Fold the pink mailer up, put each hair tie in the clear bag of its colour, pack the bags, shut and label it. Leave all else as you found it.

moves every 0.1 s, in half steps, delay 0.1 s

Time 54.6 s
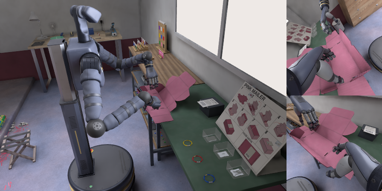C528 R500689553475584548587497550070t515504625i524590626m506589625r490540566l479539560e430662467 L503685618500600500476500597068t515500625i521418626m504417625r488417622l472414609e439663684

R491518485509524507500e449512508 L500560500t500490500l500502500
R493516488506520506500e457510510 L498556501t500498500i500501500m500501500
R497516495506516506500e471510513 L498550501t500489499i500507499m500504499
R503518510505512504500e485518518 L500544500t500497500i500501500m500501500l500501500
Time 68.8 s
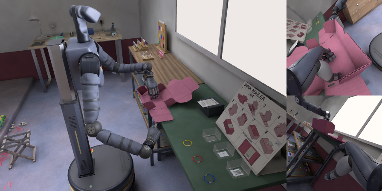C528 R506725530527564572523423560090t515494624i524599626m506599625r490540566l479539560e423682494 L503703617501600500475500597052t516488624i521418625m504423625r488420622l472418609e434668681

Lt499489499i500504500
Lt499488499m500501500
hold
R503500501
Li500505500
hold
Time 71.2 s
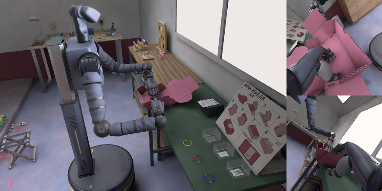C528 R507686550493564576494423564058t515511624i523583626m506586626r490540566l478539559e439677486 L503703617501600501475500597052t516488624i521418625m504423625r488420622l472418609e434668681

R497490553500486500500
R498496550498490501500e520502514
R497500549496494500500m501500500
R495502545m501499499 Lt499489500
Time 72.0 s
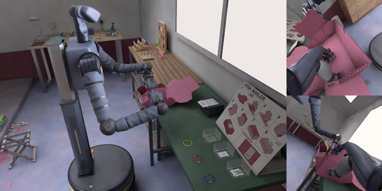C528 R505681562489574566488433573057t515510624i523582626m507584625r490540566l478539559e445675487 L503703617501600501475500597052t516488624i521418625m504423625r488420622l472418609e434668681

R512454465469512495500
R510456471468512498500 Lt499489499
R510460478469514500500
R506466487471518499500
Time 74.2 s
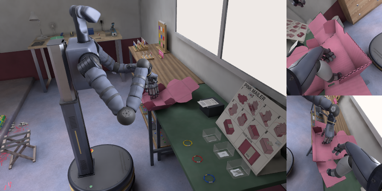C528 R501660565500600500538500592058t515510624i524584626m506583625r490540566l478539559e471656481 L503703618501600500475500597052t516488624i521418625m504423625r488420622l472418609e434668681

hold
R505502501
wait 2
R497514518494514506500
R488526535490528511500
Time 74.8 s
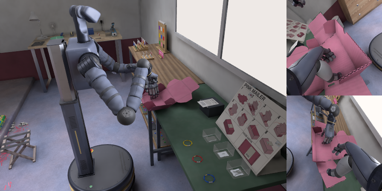C528 R500661566498600499542502591058t515510624i524584626m506583625r490540566l478539559e472657483 L503703617501600500475500597052t516487624i521419625m504423625r488420622l472418609e434668681

R486530543488532512500
R486530543487532510500 Lt500492500i500503500m500499500
R485530542487532510500e526510555 Lt499494500
R485528542487532510500e530498550 Lt499496500i500502500
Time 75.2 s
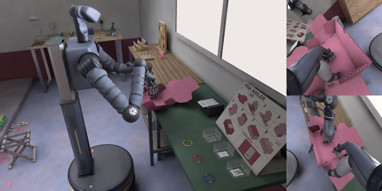C528 R496667575489599491562514577058t515510624i524584626m506583625r490540566l478539559e477660495 L503703617501600500475500597050t516485624i521418625m504423624r488420622l472418609e434668681

R485528542487530510500e532492549 Lm500499501
R485530542487530510500e529492548 Lt499497501i500501501
R488534538489530509500e526492543
R490538534491526508500e521492534
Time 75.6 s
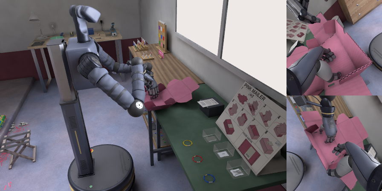C528 R491673584480597486577525559058t515510624i524584626m506583625r490540566l478539559e484658505 L503703617501600500475500597050t516486624i521419625m504423625r488420622l472418609e434668681

R495548526493520509500e514490520
R497556518495514508500e504496507 Lt499498500m500498500
R499564510498508504500e489510497
R501568506498504501500e479520489
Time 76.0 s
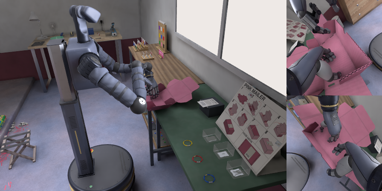C528 R489684588473595485582531549058t515510624i524584626m506583625r490540566l478539559e485658507 L503703617501600500475500597050t516486624i521419625m504422625r488420622l472418609e434668681

R509566504
R516558504 Lt499496500i500501500
R525546506 Li500502500
R533532508 Lt499495500
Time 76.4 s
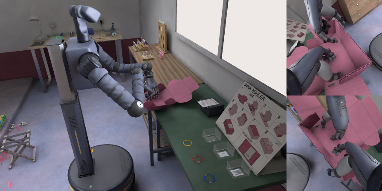C528 R492697589473595484582531548058t515510624i524584626m506583625r490540566l478539559e481661505 L503703617501600500475500597050t516486624i521419625m504422625r488420622l472418609e434668681

R536524509 Lm500501500
R536520509 Lt499494500
R527522507
R516522504
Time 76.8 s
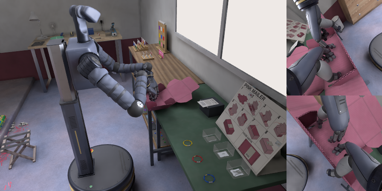C528 R498701590474595485582530549057t515509624i524580625m506582625r490540566l478539559e482661506 L503703617501600500475500597050t516486624i521419625m504422625r488420622l472418609e434668681

R510520501t500502500
Ri500506500m501503501
R505518497i500508500m501504501
Ri499510500m501505501 Lt500496500
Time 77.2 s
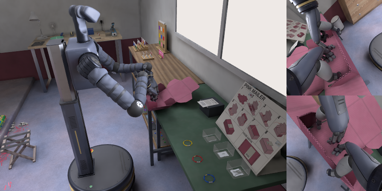C528 R499701591475596486582529549053t515510624i524577625m506580624r490540566l478539559e481662506 L503703617501600500475500597050t515485624i521419625m504422625r488420622l472418609e434668681

Ri499512500m501506501 Lm500499500
Ri499512501m501507502 L499532505
Rt499502500i500513501m501508502 L499516505i500502500
Ri500513501 L499496505
Rm500509501 L500470504
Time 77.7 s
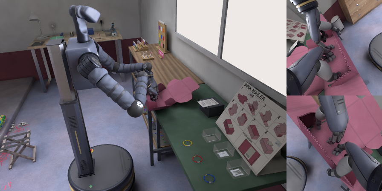C528 R499701591475596486582529549053t515510624i523578625m507580625r490540566l478539559e481662506 L503703618500600501476500597047t515483624i521419625m504421625r488420622l472418609e434668682

R502518496i501515500 L504444502t500503501m500499501
R512514500i501516500m500510501 L503424501
R520512502t500501500i501517500m500510502 L503418501498498501500
R517512501i501517500m500509502 L505448501t500501500
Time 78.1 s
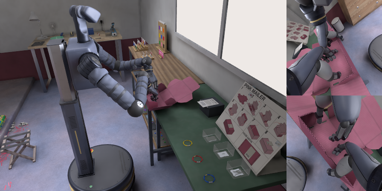C528 R501701591475596486582529549055t515511624i523581625m506583625r490540566l478539559e482661507 L503687618501600500475500597050t515485625i521420625m504420626r488420622l472418609e438663684

hold
Ri501514499m500507501
Rt500499500 L503502501
Ri501511499 L503502501
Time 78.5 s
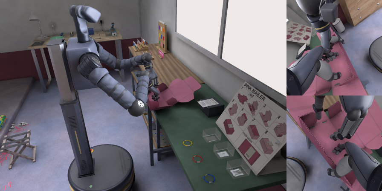C528 R502700592475596486582529549060t515511624i523586626m506586626r490540566l478539559e482661507 L503685618500600500475500597050t515485625i521420625m504420626r488420622l472418609e439663684

Ri502510499m500504500
Rt500504500i501503500m500500499 L505504501
Rt501510499i500498500m500496499r500500498l501500499 L507506503
Rt501515499i500494500m500493499r500500497l501500497 L505504501
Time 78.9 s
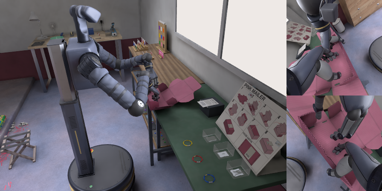C528 R502700592475596486582528549057t515513624i524585625m506586625r490540566l479539559e482661507 L503685618500600500475500597050t515486625i521420625m504420626r488420622l472418609e439663684

Rt500511499i500496500
Ri500495500m500495500r500500497
Rt500503500r500500497l500500498
R501514497t499500500i500497500l500500498 L500492504498500501500t500507500i500494501m500494500r500493500l500493500
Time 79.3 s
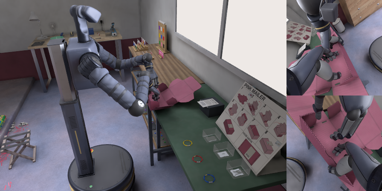C528 R502701592475596486582528549044t516521624i524582625m506578625r490540562l479539556e482661507 L503685618500600500475500597050t515486625i521420625m504420626r488420622l472418609e439663684

R511512503t500499500m500501500r500501498l500501498 L502468515492496502500t500515500i500485501m500485500r500485500l501489498
R522512505t499499500 L506456529487490505500t500523499i500478500m500478499r500478500l501484495
R530512508i500500501r500501500l500500501 L509468546479484508500t500525496i500475496m500474497r500479498l500479490
R533510508i500501501m500501501r500500502 L511486557474482511500t500523493i500477491m500476493r500478494l499478487e466506518
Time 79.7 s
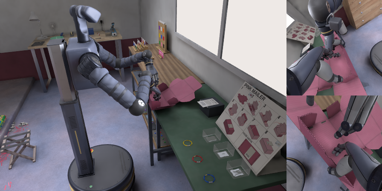C528 R506701593475596486582529549048t515516624i524579625m506579625r490541560l479540554e484660509 L504678624497599490468509594095t515507624i521398625m504398625r488399622l473400605e437661688

R532510511t500502501l500499502 L510496559471480510500t501523489i500475485m500475487r500475487l497476481
R532510511r500500502l501500502 L510498559471480510500t498521486i500478484m500479485r500477485
R531510509r500500502 L510498559472480512500t499515488i500487489
R527512507 L510498559471480513500t500507493i500495495r500493494l499495494
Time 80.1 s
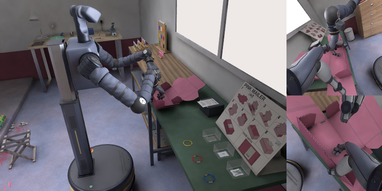C528 R513701596475596486582529549050t514514625i524579625m506580625r490541563l479540557e486659513 L506676636492594468453525585096t514534610i521371608m504371610r488371607l470377586e429663691

R515516502l500500501 L510500559471480513500t501503496
R503518498t501504500i500502500r500500501 L510500555472480512500
Rm500501500 L512500547476478514500
L512504539478478518500
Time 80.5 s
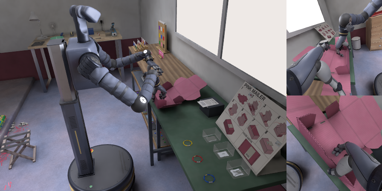C528 R515701596476596486582528549050t515514625i524579625m506579625r490541564l479540558e486659513 L507675647490584447438536569096t515537606i521370607m504369608r488369605l469375583e424664692

Rt500503500 L514506531480478521500
R500518496 L514508524483478522500
L516508519484478524500
Rl500500501 L515510517485478525500
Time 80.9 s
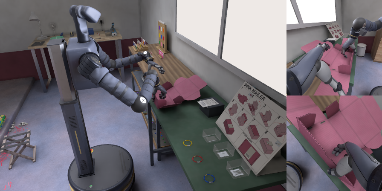C528 R515701596476596486582528549050t515514625i524579625m506579625r490541564l479540558e486659513 L510676652487574434421532553096t515537606i521370607m504369608r488369605l469375583e422664692

L515510514486480527500
L515510514486480527500
L515508514485478525500
L514510515485478525500
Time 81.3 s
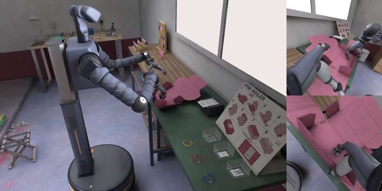C528 R515701596476596486582528549050t515514625i524579625m506579625r490541564l478540559e486659513 L513677655484563424409520536096t515537606i521370607m504369608r488369605l469375583e422665692

L514510515485478525500
L514510515485478525500
L514510515485478525500
L514510515485478525500
